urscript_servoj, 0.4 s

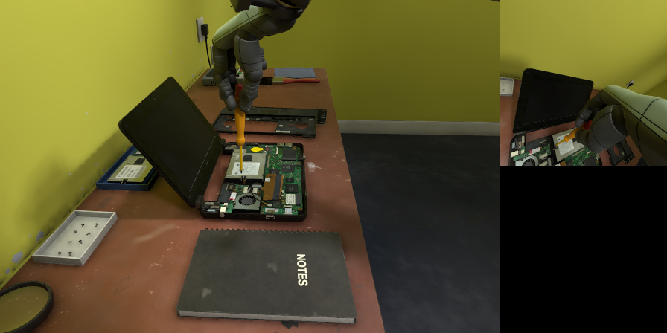R joints -75 0 99 -22 -64 33, 267 474 170, 6 4 -100, 71 70 7, 4, tips 19 45 148, 31 65 149, 9 70 150, -14 52 67. Torso joints 818. Camera -289 379 359, 86 13 -49, 13 -99 -4
servoj([-1.3005, -0.0069, 1.7311, -0.3804, -1.1094, 0.5749])
rq_move(247)
set_thumb([0.019, 0.045, 0.148])
set_index([0.031, 0.065, 0.149])
set_middle([0.009, 0.070, 0.150])
set_ring([-0.014, 0.052, 0.067])
set_torso([0.818])

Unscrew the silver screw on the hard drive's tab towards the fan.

servoj([-1.4270, 0.1054, 1.6007, -0.6494, -1.3980, 1.1152])
rq_move(255)
set_thumb([0.022, 0.061, 0.142])
set_index([0.029, 0.057, 0.146])
set_middle([0.008, 0.060, 0.145])
set_ring([-0.014, 0.051, 0.068])
